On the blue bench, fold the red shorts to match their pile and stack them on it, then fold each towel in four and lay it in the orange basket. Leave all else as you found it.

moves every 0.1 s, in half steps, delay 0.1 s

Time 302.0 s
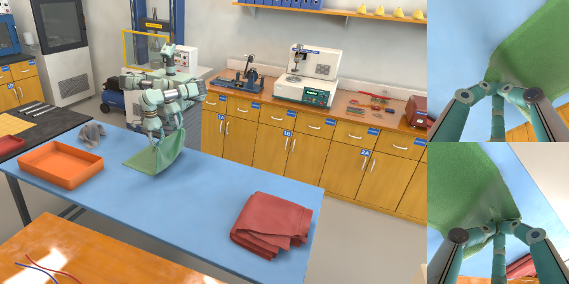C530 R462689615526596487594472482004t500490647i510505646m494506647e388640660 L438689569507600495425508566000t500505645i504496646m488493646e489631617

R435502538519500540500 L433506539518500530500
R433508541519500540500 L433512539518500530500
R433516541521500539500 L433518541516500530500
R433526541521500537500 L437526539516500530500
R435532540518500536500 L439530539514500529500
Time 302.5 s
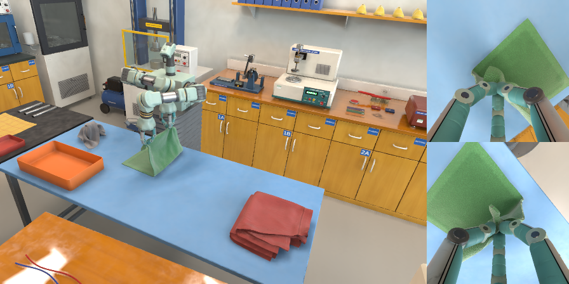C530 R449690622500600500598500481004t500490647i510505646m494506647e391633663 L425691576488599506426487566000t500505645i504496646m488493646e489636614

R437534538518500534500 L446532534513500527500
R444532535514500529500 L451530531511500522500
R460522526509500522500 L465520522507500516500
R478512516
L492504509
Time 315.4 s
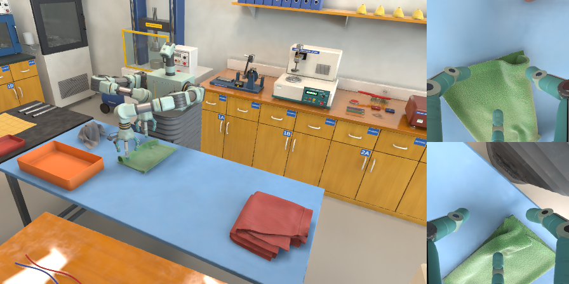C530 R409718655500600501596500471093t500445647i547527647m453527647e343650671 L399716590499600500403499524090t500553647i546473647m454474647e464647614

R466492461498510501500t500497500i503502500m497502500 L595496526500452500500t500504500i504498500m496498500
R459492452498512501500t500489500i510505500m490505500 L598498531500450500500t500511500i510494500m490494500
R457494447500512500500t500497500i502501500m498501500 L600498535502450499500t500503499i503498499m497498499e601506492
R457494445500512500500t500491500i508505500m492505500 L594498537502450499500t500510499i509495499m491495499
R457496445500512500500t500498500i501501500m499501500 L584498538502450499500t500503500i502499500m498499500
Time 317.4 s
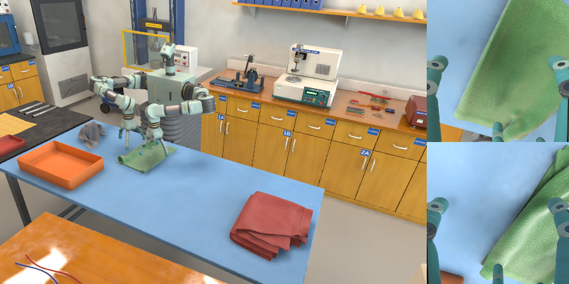C530 R392720627500600501587501450142t500418646i571541647m429541647e340652672 L433720604499600500413500450142t500582646i571459647m429459647e502649612

R485508511 L496502506
R471518520 L492506507
R462528525499500498500 L489510510
R465530522 L487512511
R476530516 L487512511
R487530511 L489512510
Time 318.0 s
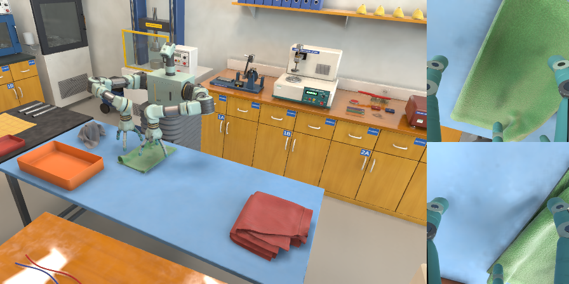C530 R387725630500600500587500451142t500418646i571541647m429541647e335654675 L431722605500600500413500450142t500582646i571459647m429459647e501650612

R496528506 L490512508
R499526503 L492512507
R501518502 L494512506497500499500
R503512501 L496514506
R508504498 L496514506
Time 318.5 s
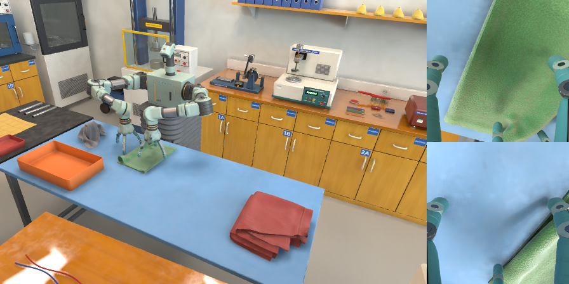C530 R386730631500600500587500451142t500418646i571541647m429541647e333658676 L429724606500600500413500450142t500582646i571459647m429459647e499652611

R515500495 L497514505
R520498491 L497514505
R524498490 L497514503
R520498491 L497514503
R515500493 L499512503
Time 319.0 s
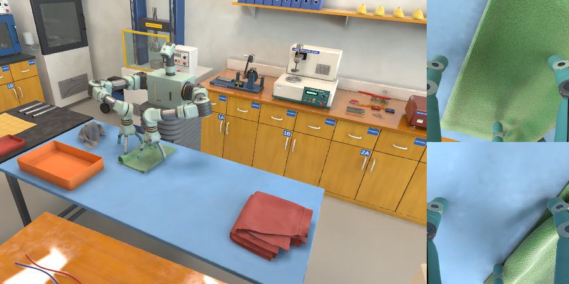C530 R390731629500600500587500451142t500418646i571541647m429541647e336659674 L429728607500600500413500450142t500582646i571459647m429459647e498654611

R508500498 L499510503
R504502499 L501508502
R501504502 L501508502
R501506502 L501506502
hold
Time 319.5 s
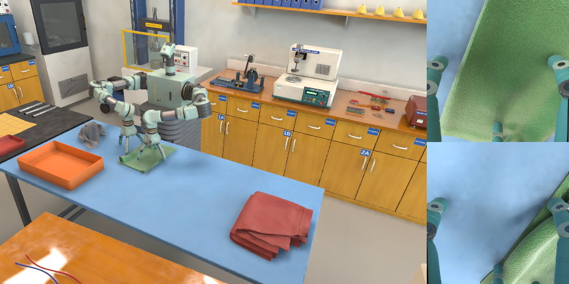C530 R391731628500600500587500451142t500418646i571541647m429541647e338659672 L429730607500600500413500450142t500582646i571459647m429459647e497655610

hold
L499500503
Lm500501500
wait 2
R501494502i500499499 Lt500499501
R501490502m500499499
R502490499501496502500
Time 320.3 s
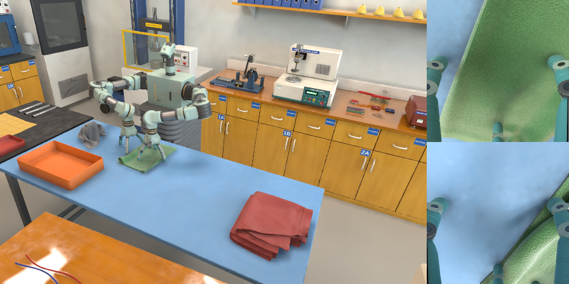C530 R391732628500600500587500451142t500418646i570541647m429541647e338660672 L429731607500600500413500450142t500582647i571459647m429459646e497656610

R506492498499494503500i501500500
R506496498498492501500m499501500
R508498498500492500500
R504502501500494500500
R503506501500496500500 Lt500499500m501501501
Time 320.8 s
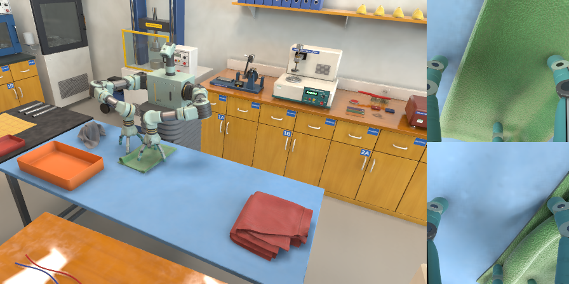C530 R392731627500600500589500454142t500418646i571541646m428541646e339659672 L429731607500600500413500450142t500582647i571459647m429459646e497656610

R501506502
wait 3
R499500503i499501500
R499502503m501500500
hold
R501502502m501500501 Lm501501500
R501502502i499500501 Lt500500499
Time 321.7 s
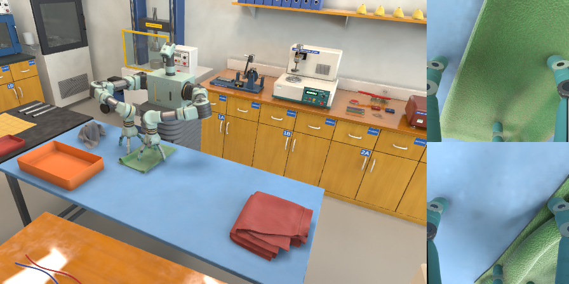C530 R392732627500600500589500455142t500418646i571541646m428541646e339660672 L429731607500600500413500450142t500582647i571459647m429459647e497656610

Rm501499501
R501504502 L501498502
hold
Rm502499500 Lt500500501
hold
Ri498499501 Lt500499501
hold
Rm502500501
R499502504
hold
Rm502499502 L501498502500498500500
L503500501
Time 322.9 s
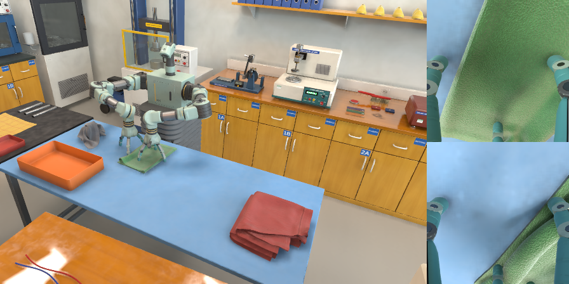C530 R392732627501600500589499455142t500418646i571542647m428541646e339660672 L429731607500600500413500450142t500582647i571459647m429459646e497656610

Ri498499501 L504500501
L506500498
L508500498m500500501
Ri498498500 L509500495
Rm503499500 L510500497
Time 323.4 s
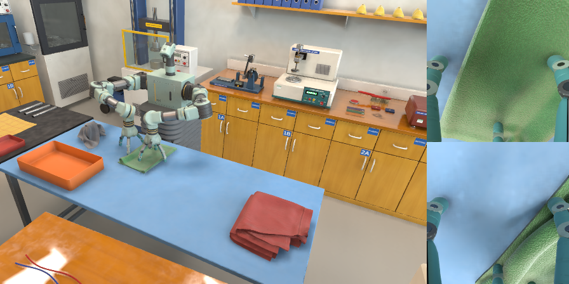C530 R392732627500600499589499455142t500418646i571542647m429541647e339660672 L429731606500600500414500449142t500582647i571459647m428459647e498656610

L511498496
L511498496m503499500
Ri498498501 L513498494
L515498493m504499501
Ri497498502 L515498493m503500501
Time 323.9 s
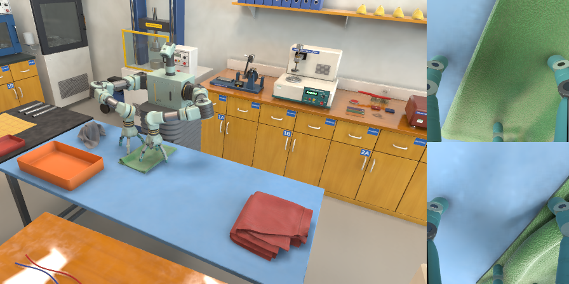C530 R392732627500600499589499455142t500418646i571541646m429541646e339660672 L432731605500600500414500449142t500582646i571459647m428459646e500656611

L516498493
Rm502498502 L518500492
L515500493
hold
L504498499
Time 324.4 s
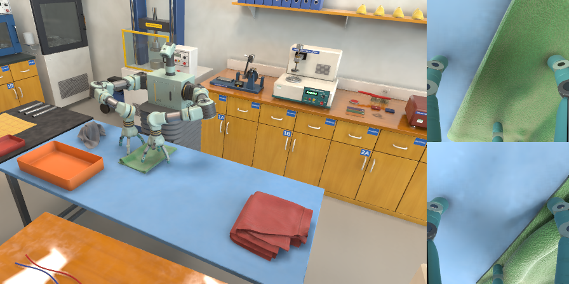C530 R392732627500600500589499455142t500418646i571541647m429541647e339660672 L435731603500600500414500449142t500582646i571459647m429459647e503656611

Lt500499501
Rm503499501
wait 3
Ri498498502
Rt500501500i497498501 Lt500498500i499501500m503501500
R497496503501498502500t500504501i495497502m505497502 L501494502t500492502i491506503m510506503
R496484506t500514504i482490505m517490505 L503484501t500478505i472516507m528516507
R494472506503496501500t500504500i496497500m504497500 L503476501t500464505i454527503m546527503
R494466506503494501500t500502499 L502470499t500461501i451528496m550529497
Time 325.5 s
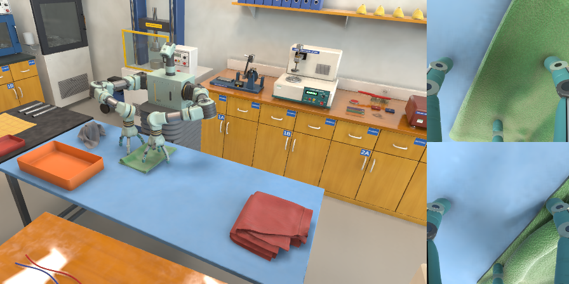C530 R392732627500600499590499456139t500423648i567540648m433540648e339660672 L435730603500600500414500449130t500575649i562464650m437464649e503656611

R496464506i503501497m497501497 L502472499t500471497i464521491m539522491
R497468505501494502500t500501499i500500498m500500498 L502474499t500478493i469518478m532518478
R499472503501490502500t500503499i497499499m503499499 L504478501t500490495i485509484m516509484
R501476502501482502500t500505500i496498500m504498500 L506482500t500507500i508495500m493496500
R503480501500476500500t500505500i496498500m504498500 L508484499t500502500i513489507m487489507
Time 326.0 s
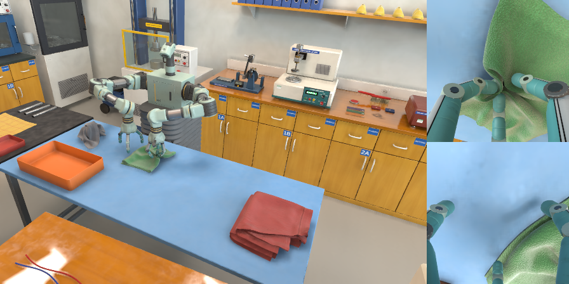C530 R391726628499600501591501459130t500427647i563536647m437536647e339655673 L436726602500600500414500449017t500529646i510498639m490498638e504653612

R507482502500472500500t500504500i496497500m505497500 L510486499t500505500i519486509m480486509
R508484499500470500500t500508500i496497500 L511486501t500503499i517489505m482489505
R512484498500470500500t500508500i495497500m505497500 L511488501t500508500i514491502m486491502
R514486498500470500500t500508500m504497500 L513490500t500505500i508496500m493495500
R516488499500470500500t500506500i495497500m505497500 L512490498t500506500i506496500m494496500
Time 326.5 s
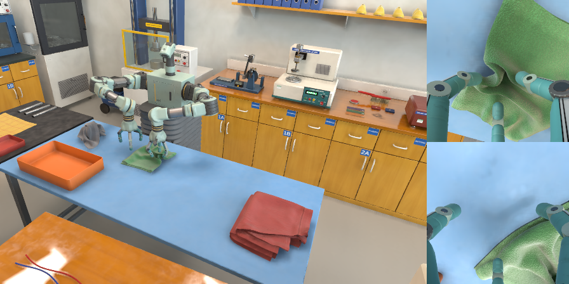C530 R393723628499600501597501476114t500437647i557533647m443533647e340652672 L438723602500600500414500449058t500538647i531482647m468482646e506652612

R516490497500470500500t500506500i491495500m509495500 L512492498t500506500i506497500m494497500
R516492497500470500500t500505500i495497500m505497500 L510492499t500508500i507496500m493496500
R513494496499470498500t500505500i496498500m505498500 Lt500507500i507496500m493496500
R513496496499468498500t500505500i496498500m505498500 L506496500502500499500t500502500i502499500m498499500
R513498496497468497500t500505500m504497500 Lt500502500i502499500m498499500
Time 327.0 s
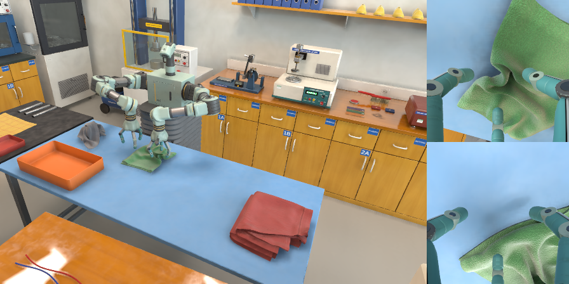C530 R396721627499600501600501496096t500446647i549528647m451528647e343650671 L440722601500600500414500449079t500548647i541476647m459476646e508651613

R515498495497466497500t500499500i496497500m504497500 L504498499t500499500i499500500m501500500
R515498495497466497500t500501500i496497500m504497500 L504498499501500502500t500499500
R515498495497466497500t500504500i496497500m505498500 L504498501t500499500
R515500493497466497500i495498500m504498500 L504498501t500496500i495503500m505503500
R515500493497466497500t500505500i495498500m504498500 Lt500486497i482511496m518511496
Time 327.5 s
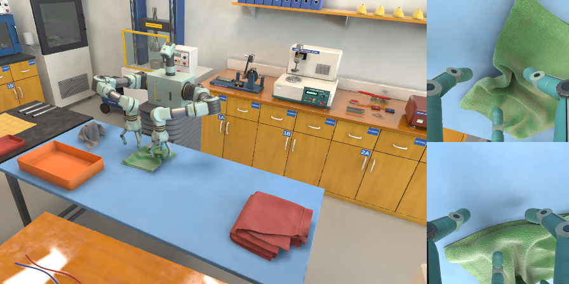C530 R399721625501600499598499518084t500450647i544525647m457525647e345650670 L441722601499600501414500449080t500548647i541476647m459476646e509651613

R515500493497466497500t500505500i495498500m504498500 L503498501t500497500i497502500m503502500
R515500493497466497500t500506499i492495499m508495499 L503498501501500502500t500486497i485509496m515509496
R513502496497466497500t500516497i481489495m520488495 Lt500502502i505497502m495497502
R513502496497466497500t500505499i494496499m506496499 L501500502t500502501
R511504496499472498500t500498501i503502501m496502501 L501500502
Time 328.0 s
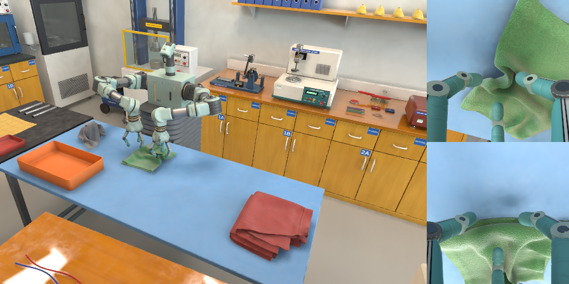C530 R402722623503600498592498540060t500461646i532519645m468519645e346651669 L442723600499600501414499449051t500535645i528484645m472484645e511652613

R510506497 L499502503
R510510497 L499504503
R508512498 L499506503
R506512498 L499506503
hold
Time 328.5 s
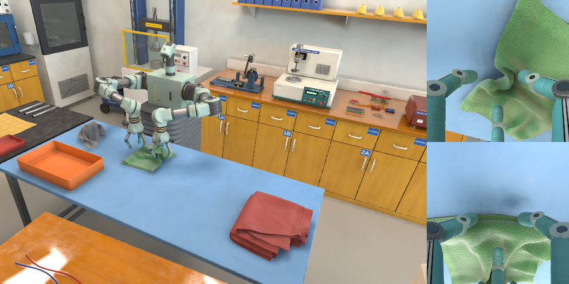C530 R404724622504600498586497551066t500459647i535520646m464520646e348652667 L442724600498600501414499449066t500541647i535479647m465479647e511652613

hold
hold
hold
L494498502t500502500i502499500m498499500
L490498503t500504500i503498500m497498500
L486500502499500498500t500503500
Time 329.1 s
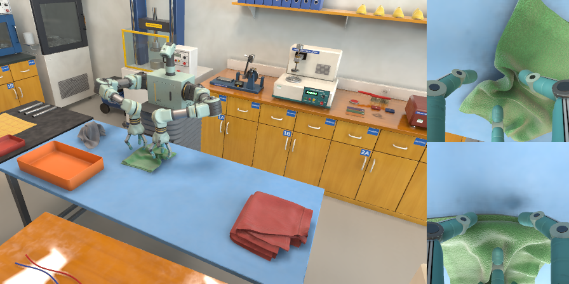C530 R404725622504600498586497551066t500459647i535520646m464520646e348653667 L441724600498600501414499449068t500542647i536479647m464479647e511653613

L486500502t500503500i503498500m497498500
L488502502t500502500i503499500
L490504503497502499500t500502500m498499500
L495506504
L497508503
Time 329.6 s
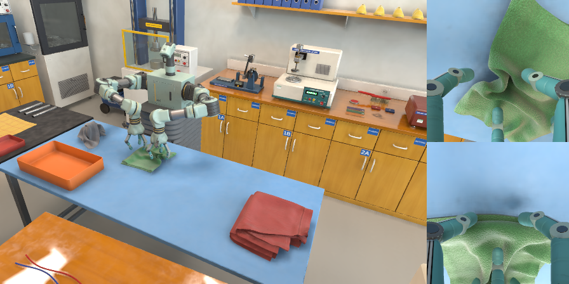C530 R404725622504600498586497551066t500459647i535520646m464520646e349653667 L439725600499600501414500450076t500546647i540477647m460477647e508653612

L499512503499500498500
L499516503
L499522503
L499524503
L499518503
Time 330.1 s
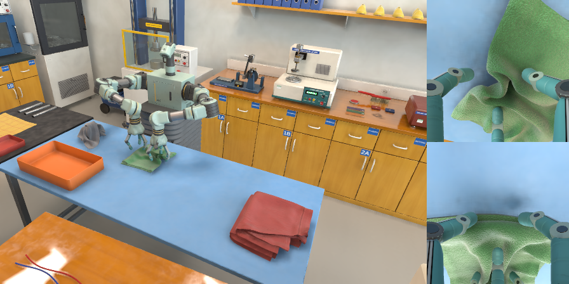C530 R404725622504600498586497551066t500459647i535520646m464520646e349653667 L439729600500600500413500450076t500546647i540477647m460477647e507654612

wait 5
L501500502
hold
L499502504m499501500
hold
hold
L499500503
